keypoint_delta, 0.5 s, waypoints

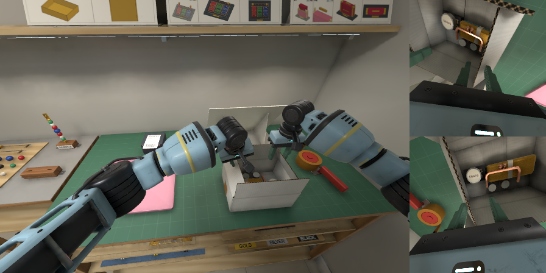R 302 449 435, 1 100 3, -100 1 -8, 51. L 131 445 399, 28 92 29, -95 31 -8, 32. Base. Camera 627, 0 62 78, 100 0 0

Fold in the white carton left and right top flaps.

R469525498494500499503499499 L484547499590471508564443506 B500500500
